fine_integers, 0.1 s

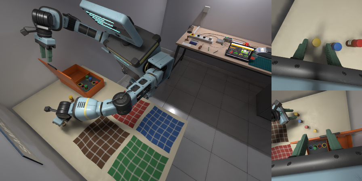R 564 -210 389, 36 8 -93, 23 -97 1, 50. L 684 -2 73, 24 -44 -87, -88 -47 0, 47. Base. Camera 638 592 831, -49 -45 -74, -72 69 6
56399,-20997,38904,-30327,-3534,-5817,4978,68433,-196,7321,24041,-14412,6448,4678,0,0,0

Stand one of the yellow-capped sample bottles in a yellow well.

56401,-20991,38909,-30325,-3537,-5819,4978,68634,-653,5721,24041,-14408,6465,4678,2,14,1
